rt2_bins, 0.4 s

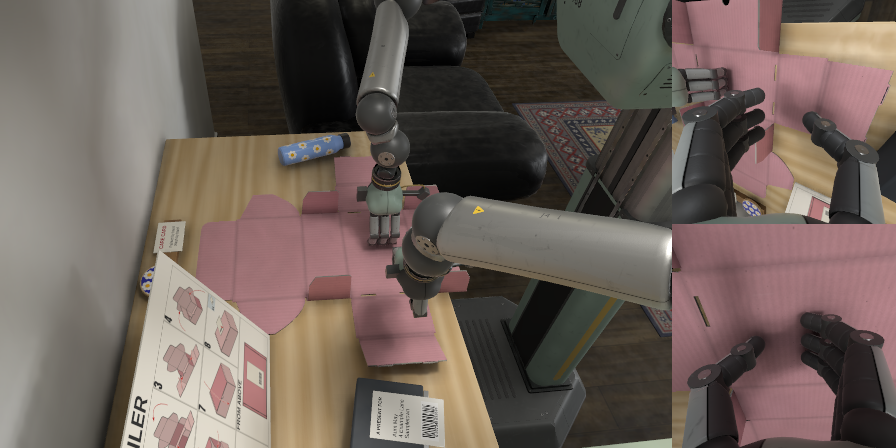R 412 -43 20, 0 0 -100, 0 100 0, 37, tips 0 -29 144, 23 25 146, 0 25 146, -23 25 146. L 404 207 143, -11 -42 -90, -1 91 -42, 39, tips 0 29 145, 23 -28 147, 0 -28 147, -23 -28 147. Base. Camera 618 734 852, -10 -69 -72, -99 11 3

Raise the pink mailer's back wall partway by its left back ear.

0 128 128 128 128 128 128 176 128 128 128 128 128 128 128 128 128 128 128 128 180 98 120 175 154 123 176 128 128 128 128 128 128 128 128 128 128 128 128 128 128 128
